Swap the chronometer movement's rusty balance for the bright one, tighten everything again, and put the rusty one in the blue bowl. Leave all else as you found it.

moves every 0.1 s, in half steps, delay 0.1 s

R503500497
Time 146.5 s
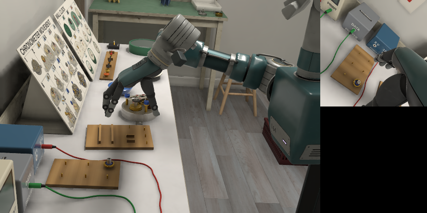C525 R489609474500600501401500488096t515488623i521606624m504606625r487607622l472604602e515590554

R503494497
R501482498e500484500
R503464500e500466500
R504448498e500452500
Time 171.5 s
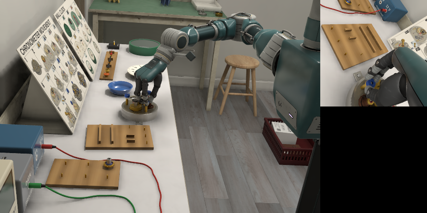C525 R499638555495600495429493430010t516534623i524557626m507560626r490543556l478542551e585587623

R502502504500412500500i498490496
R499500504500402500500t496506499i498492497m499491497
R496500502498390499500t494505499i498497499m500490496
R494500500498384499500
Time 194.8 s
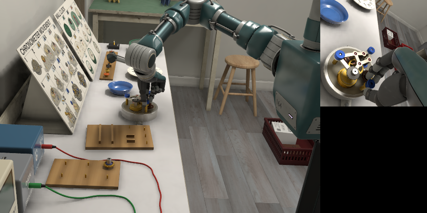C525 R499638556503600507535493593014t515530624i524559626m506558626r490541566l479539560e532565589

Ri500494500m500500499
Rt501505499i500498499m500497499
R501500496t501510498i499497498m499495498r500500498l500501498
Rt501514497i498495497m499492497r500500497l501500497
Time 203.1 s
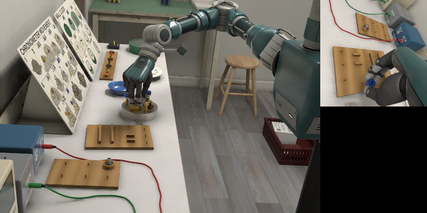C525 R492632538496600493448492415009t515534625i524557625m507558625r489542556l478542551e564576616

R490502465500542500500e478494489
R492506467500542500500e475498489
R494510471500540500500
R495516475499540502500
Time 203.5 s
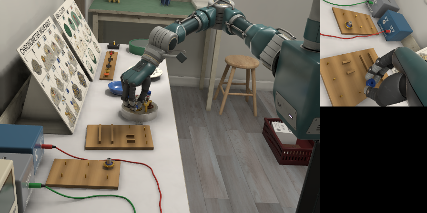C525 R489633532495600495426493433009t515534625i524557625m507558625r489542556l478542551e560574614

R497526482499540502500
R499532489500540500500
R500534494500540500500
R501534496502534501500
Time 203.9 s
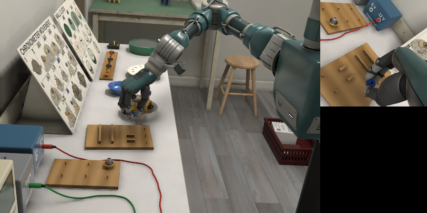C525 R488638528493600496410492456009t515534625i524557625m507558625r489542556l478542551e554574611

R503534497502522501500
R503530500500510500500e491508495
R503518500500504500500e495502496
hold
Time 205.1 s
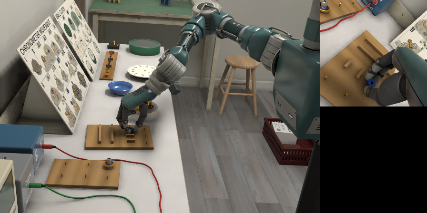C525 R488650527492600498405492471010t515533625i524557625m506558625r489542556l478542551e548578607

Ri500501500
Rt500498500i500502500m500501500
Rt500497500i500502500m500502499
Rt500493500i500506500m500506499r500499501l500499501
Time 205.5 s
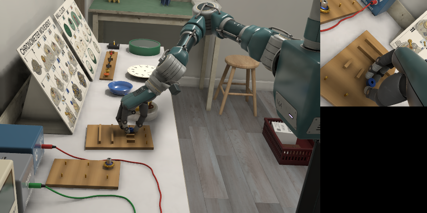C525 R488650527492600498405492471013t515533624i525560625m506561626r489542556l478542551e547578607

Rt500491501i499506500m500507500r501497503
Rt500491501m500504500r500499506l501498505
Rt500491501r500500505l501499503
Rt500490501m500499500r500499503l501499505
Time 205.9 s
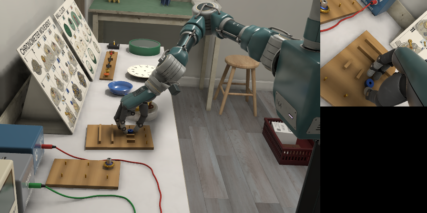C525 R487650527492600498405492471021t515531623i524566626m506567625r490540561l478540554e547578607

Rr500500502l500499504
Rt500491502r500500502
Rr500500502
Rr500500502l501500501
Rt500491502
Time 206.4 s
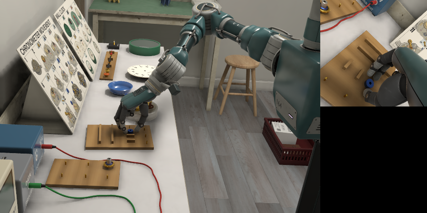C525 R487650527492600498405492471024t515528624i524566626m506566625r490540565l478539559e547578607

R506498500
R506486500r500500501
R506476500
R503472500t500503499
R501478498t500507499
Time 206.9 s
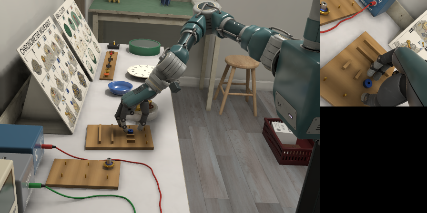C525 R488647527493600498405492471032t515519626i524566626m506566625r490540566l479539559e548577608

Rt500507499
hold
hold
hold
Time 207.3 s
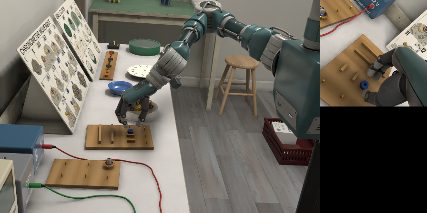C525 R488645527493600498405492471025t515527625i524566626m506566625r490540566l479539559e549576608

Rt500496501i500506502m500496498
Rt499484502i497519503m499484486
Rt500471500i497530500m499477467
Rt500468497i494530496m500484457
Rt501477496i494519495m501494470
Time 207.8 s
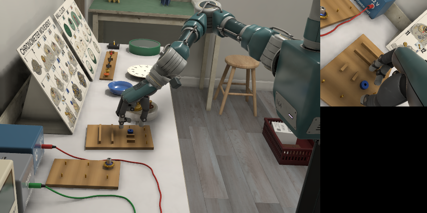C525 R488645527493600498405492471042t515511626i522586628m505548608r490540566l479539559e549576608

Rt500488498
Rm500500495
Ri499501500m500501496
hold
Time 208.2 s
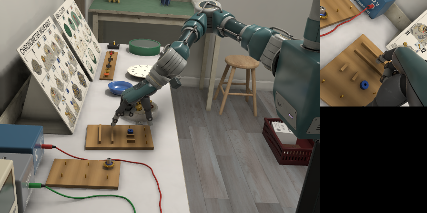C525 R488645527493600498405492471071t515488623i516605623m506543577r490540566l479539559e549576608

hold
hold
R501486498500504500500t500502501i500497501
R501472498500510500500t500505501
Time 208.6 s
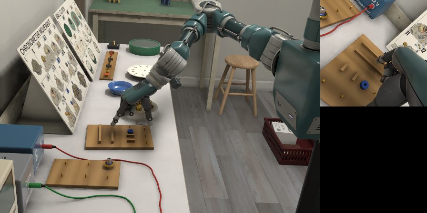C525 R488645527493600498405492471072t515488623i515606624m506544574r490540566l479539559e549576608

R503464497500514500500t500504501i500496501e498482496
R504464498500514500500t500504501i500494502e500482497
R504466501500512500500t500509503i500487503m500500498r500501498l500501499e501484496
R505470504500512500500t501504500i500495500m501500500r500501500l500500501
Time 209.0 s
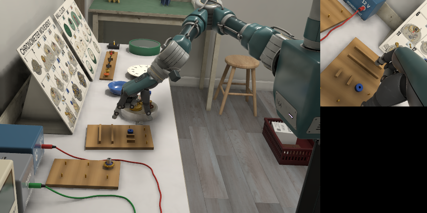C525 R488638527492600498402492480064t515493624i515599626m506544574r490540566l479539559e548573607

R505474510500514500500i500500499m500500501r500500501l500500501
R508478515501514498500t500501498i500502498m500500501
R510484516501514498500i500498499
R511488518500512500500t500505500i500496500
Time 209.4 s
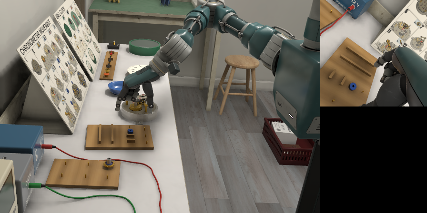C525 R489633530493600499401493489056t515498624i515594625m506544574r490540566l479539560e550571608

R510492519502512501500
R510494522502514501500t500510501i500491501m500500498r500500498l500500498
R512496523500514500500t500503500i500498500m499500500r500500499l500500499
R513496527500514500500t500504500i500497500m500500501
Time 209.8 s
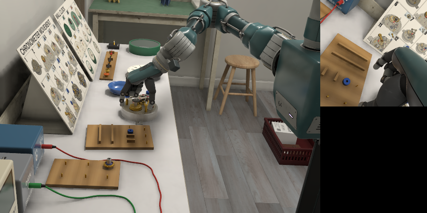C525 R491632535492600500400492499045t515506625i515587626m506544573r490540565l479539559e552572609

R514498530501512498500t500503500i500498500m500500501r500500501l500500501
R514498530501512498500i500496500
R515498529500514500500t500503500
R515498529500514500500t500503500i500497500
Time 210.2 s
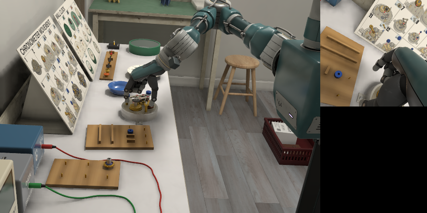C525 R493631541493600500401493508040t515509625i515584626m506544574r490540566l478539560e557574612

R515500529500514500500i500496500
R514500530501512498500t500505500
R515500532501512498500t500503500i500496500
R515498529500514500500t500505500i500495500
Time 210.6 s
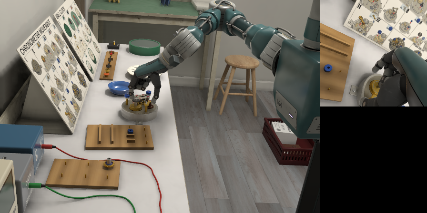C525 R496632547494600501402494517034t515513625i515580626m506544574r490540566l478539560e561576615

R513498527500514500500i500495500
R512498526500514500500t500506500i500494500
R512500523500512500500t500504500i500494500
R513500522500512500500t500506500i500494500
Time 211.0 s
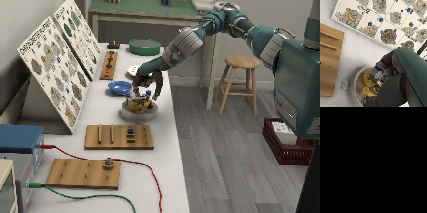C525 R498631553494600501404494526025t515519625i516574626m506544574r490540566l478539560e566578617

R512502523501512498500i500494500
R512504523503512500500t500505500i500495500
R510512516502508501500t499505500
R508518509500506500500t500503499i500496499
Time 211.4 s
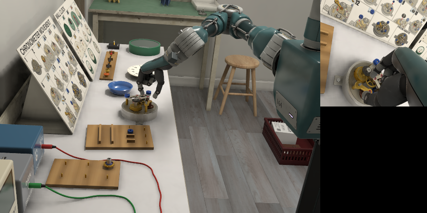C525 R500632558494600502406494534016t515524625i516567626m506544574r490540566l478539560e570580619

R503514503t500509498i500491498m500500498r500500498l501500498
Rt500502500i499500500m501500500r499500500l501500500
R503500497m500500501r500500501
Rm500500501r500500501l500500501
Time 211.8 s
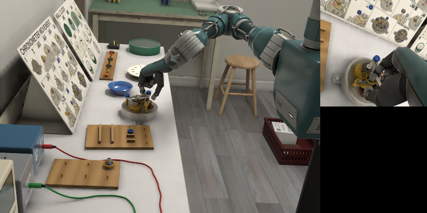C525 R500635559494600502407494536009t515530624i515563625m507543574r490540565l479539559e570581619

Rt500499500
R500506500t500501500i500499500
R497522500
R496530499500502500500
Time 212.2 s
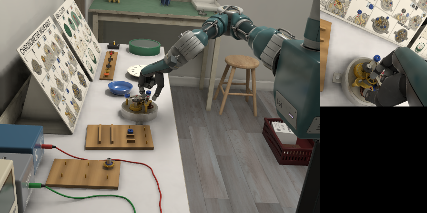C525 R500636559494600502407494536010t515529624i515564626m506544574r490540566l479539560e570581619

R500526497t500501500
R503516497
hold
hold
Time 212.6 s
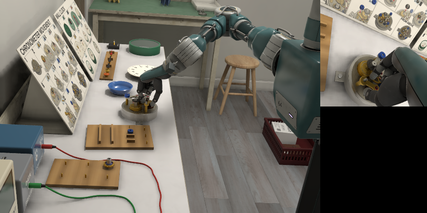C525 R500641559495600502407494537009t515530624i515564626m506544574r490540566l479539560e569581619

R501500498
Rt500505500i501494500
hold
Rt500505500i501494500
Rt500505500i501494500
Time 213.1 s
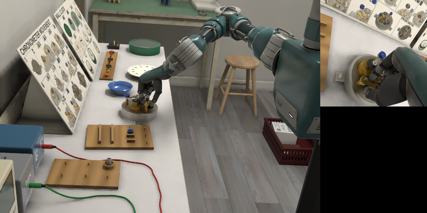C525 R500641559495600502407494537003t515533624i516560626m506543574r490540566l479539560e569582619

Rt500505500i501494500
Rt500499500i500494500
Rt500505498i500494498l500500499
Rt501512496i502489495m500500497r500500497l500500498
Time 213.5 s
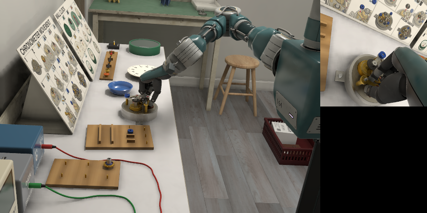C525 R500641559494600502407494537000t515535625i516555627m506543574r490540566l479539560e569582619

Rt502518494i502488494l501500497
Rm500500497r500500497
Rm500500497r500500497l501501497
Rt501514495i502486495m500500497r500500497
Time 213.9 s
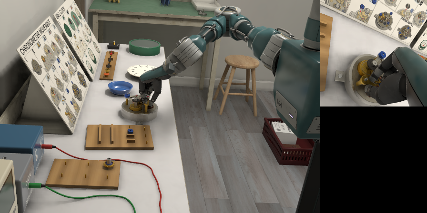C525 R500641559495600502407494537000t515537624i516554625m506544571r490540563l479539557e569582619

Rm500500497r500500497l500500498
Rm500500497r500500497l500500498
hold
Rm500500497r500501498l500501498
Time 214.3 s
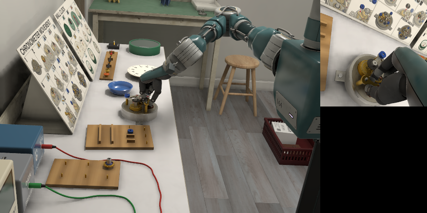C525 R500641559495600502407494537000t515537624i516553625m506544567r490540559l479540553e569582619

hold
R501496498
R500496497m500501498r500501499l500501499
hold
hold
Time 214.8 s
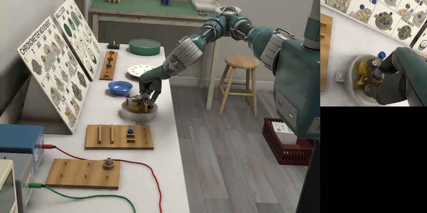C525 R500641559495600502407494537000t515537624i516553625m507544564r490541557l478541552e569582619

Ri502488495r499501499
hold
R501496498
R501488498
R501480498
R504478498t502511496i502490495r500501499
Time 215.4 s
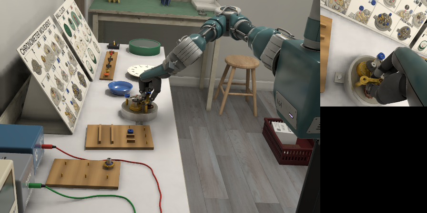C525 R499639559494600502407494537000t515540623i517550624m507545563r490542556l478542551e569581619

R503476497500498500500e509494502
R500470487500494500500t500501501i500501501m500499511r500498510l501497508e500488497
R495468472502490501500
R488478447500484500500t501502501r500499508
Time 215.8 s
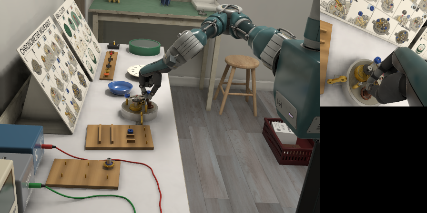C525 R499634558494600501406494534000t514540624i517552625m507543569r490540562l479539556e570580619

R482488423500476500500t501502499
R485496432500480500500t501508497i501492497m500500499r500500499l500501499
R495498464t502513495i502486495m500500497r500500497l501500497
Rt502512496i502488496m500500497l501500497
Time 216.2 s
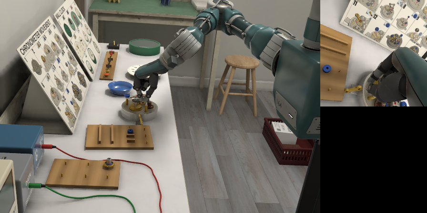C525 R496632546494600501403494522000t515541624i517552625m507544573r490540565l479539558e559575614

Rt501504499i501497499m500500497r500500497l501501497
Rt501503499m500500497r500500497l500500498
Rt501503499m500500497l500501498
Ri500497499
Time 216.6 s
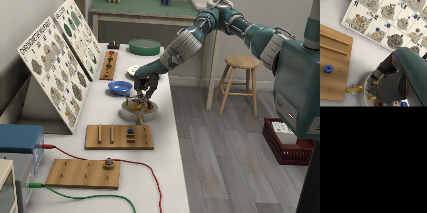C525 R496632546494600501403494522000t515541624i517552625m507544569r490540561l479539555e559575614

R501504496505496497500t501502499i500499499m499500500r500501500l500501501
R500510494514490493500t501499500i500502500m500500504r500500502l500500503
R496518489520484489500t500495500i499506500m500500506r500498503l500500503
R495522488525482487500m500500505r500499503l500500503
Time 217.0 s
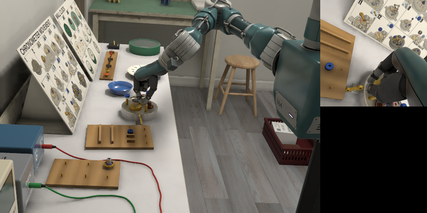C525 R496633545497600507402496517000t515540624i517554625m506544570r490540562l479540556e557574613

R493524486527480487500t500494500i499506500r500500502
R496526486530478486500
R496526486529478485500t500496500i499504500r500501502l500499501
R495526485529478485500t500497500i499504500
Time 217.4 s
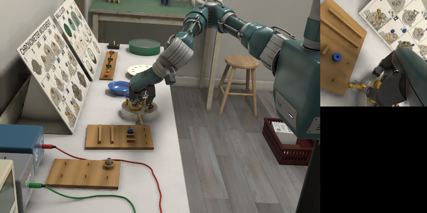C525 R494639544504596526400504503004t515533624i516560625m506544574r490540565l478540559e548571606

R495526488529478485500t500497500i499504500
R496526486527480487500t500497500i499504500e459486459
R496520489522484490500l501500500
R499512492515488492500
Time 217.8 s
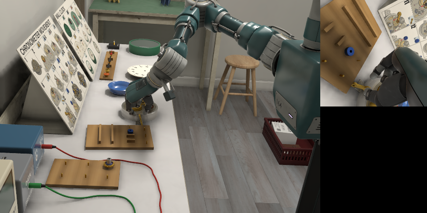C525 R493644542509589545402515490009t515530624i515564625m506544574r490540566l478539559e539569598

R501506496
R501502498503498500500
hold
hold
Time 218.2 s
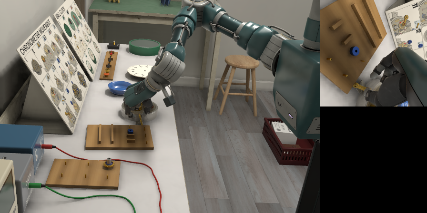C525 R493645542509586550403518487010t514529624i515565625m506544574r490540566l479539559e536568595

R506510505
R508522512
R509526513
R506520511
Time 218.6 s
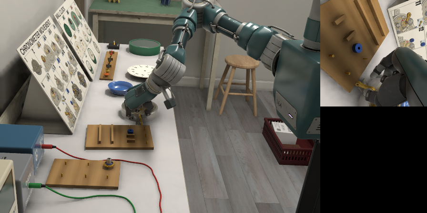C525 R493648543509586550403518487010t514529624i515565625m506544574r490540566l479539559e536569595

R505514507
R503510505
R503506503
hold
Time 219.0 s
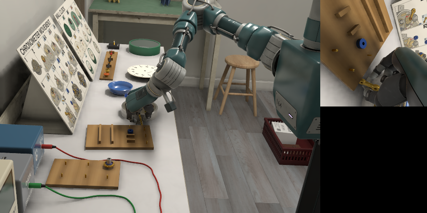C525 R494651545509586550403518487010t514529624i515565625m506544574r490540566l479539559e537571597

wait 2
Rt500504500i500497500
hold
Rt500504500i500496500
Rt500503500i500496500
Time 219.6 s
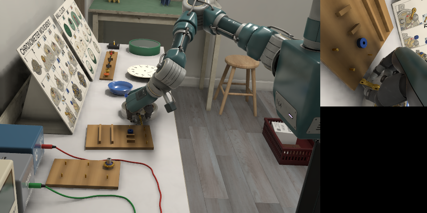C525 R494651545509586550403518487007t515532624i515563625m506544574r490540566l479539559e537572597

Rt500503500i500496500
Rt500503500i500501500
Rt500503501
Rt500503501
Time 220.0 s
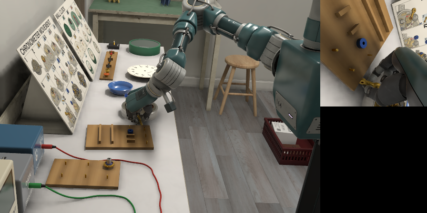C525 R494651545509586550402518487002t515535624i515561626m506544574r490540566l479539559e537571597

Rt500504500
Rt500506500
Rt500504498i500496499
Rt501508497i501491498m500500498r500500498l500500498
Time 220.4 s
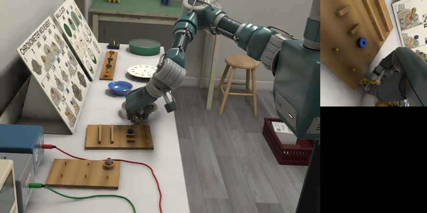C525 R494651545509586550403518487000t515540625i515562626m506544574r490540566l479539559e537571597

Rt501512495i502486496m500500497r500500497
Rt502512496i503484495m500500497r500500497l501500497
Rt502510496m500500497r500500497
Rt502508497m500500497r500500497l501501498
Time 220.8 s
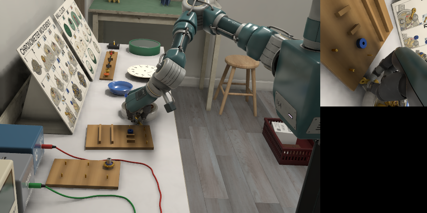C525 R494651545509586550402518487000t514545623i516560626m506544571r490540563l479539557e537571597

Rt502508497i501490496m500500497r500500497l500500498
Rm500500497r500500497l500500498
Rt502509496m500500497l500500498
Rm500500497r500501497l500501498
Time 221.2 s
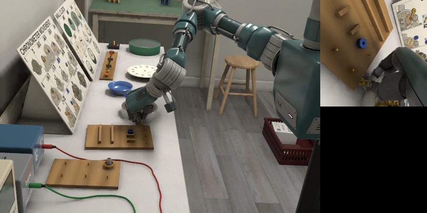C525 R494651545509586550403518487000t514547622i516555624m506544567r490540560l479540554e537571597

R503492497
R502482494t502507497i501493497m500500498
R499478492t500503499i500498499m500500501r500499501
R501478490t500499500i500502500l500499501
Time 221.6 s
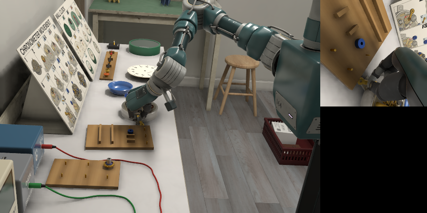C525 R494649545509586550403518487000t515546622i516554624m506544564r490541557l479541552e537571597

R501480490t500494501i500504501m500500502r500500502
R501482490t500490501i499504501m500500502r500500503l501498503
R499482492t501488502i499506501m500500502r500499503l500499505
R499482492i499503500m500500502r500499503l500500504e500486494
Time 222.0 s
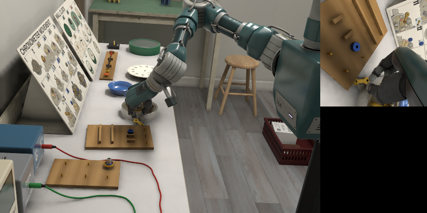C525 R494645543509586550402518487000t514539623i516559625m506544567r491540560l479539555e537569596

R502482491t500492501i499504501m500500502l500500503
R502484491t500495500m500500502r500500502
R502490494i500503500m500500502r500500502l500500502
Rm500500502
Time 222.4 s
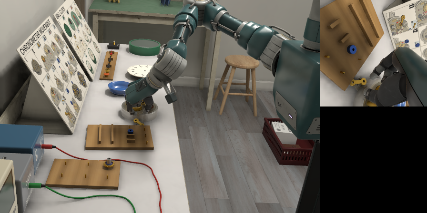C525 R493642542509586550403518487009t515530624i515564626m507544570r491539563l479538559e537567595

R501498498m500500502r500501501
Rm500500502r500501501
Rm500500502
R501500498497498500500r499500501
R502502501491492498500m500500501
